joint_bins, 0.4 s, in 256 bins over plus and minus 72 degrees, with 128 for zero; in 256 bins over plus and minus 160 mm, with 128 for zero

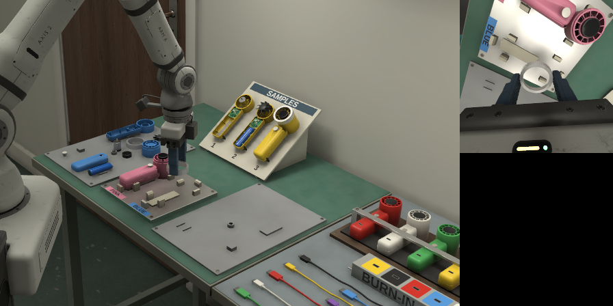R joints 47 38 115 0 27 -123, 384 -352 88, 0 0 -100, 97 -24 0, 51. Torso joints 550. Base. Camera -1230 -451 942, 89 -1 -45, 0 -100 2

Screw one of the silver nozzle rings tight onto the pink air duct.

113 133 116 127 135 93 113 128 128 128 128
